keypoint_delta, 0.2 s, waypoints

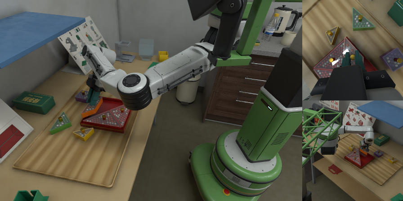R -264 568 678, -34 86 -37, -74 0 67, 17. Base. Camera 667, 2 63 78, 100 -4 0

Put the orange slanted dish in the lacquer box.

R500502500488500511512500489 B500500500
